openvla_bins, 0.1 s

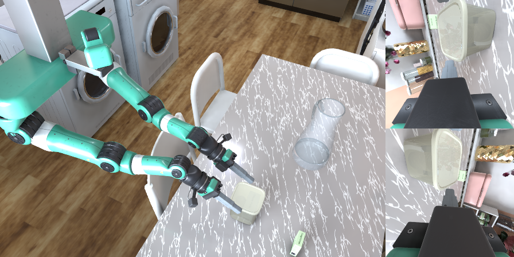R 149 271 1101, 79 60 14, 46 -41 -79, 0. L 205 183 1179, 77 62 13, -46 41 79, 0. Base. Camera 1115, 0 -66 -75

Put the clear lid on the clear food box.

130 125 127 130 126 124 0 128 128 124 126 130 131 1 128 128 128
